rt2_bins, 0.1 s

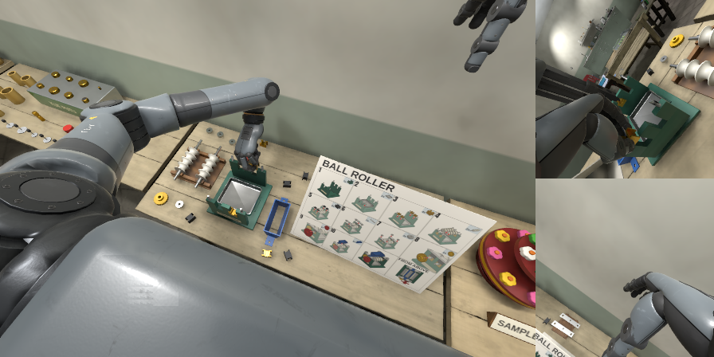R 522 -123 1378, 1 0 -100, 100 0 1, 96, tips 17 -13 122, 29 106 123, 6 107 125, -18 107 121. L 471 220 943, -5 -30 -95, 99 -12 -2, 11, tips 17 -32 123, 25 -60 125, 6 -59 124, -14 -43 57. Base. Head 22 60. Camera 113 24 1549, 46 18 -87, 37 -93 0

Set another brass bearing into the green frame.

0 128 128 128 128 128 128 0 128 128 128 128 128 128 128 128 128 128 128 128 128 128 126 128 128 128 255 128 128 128 128 128 128 128 128 128 128 128 128 128 128 128 128 128
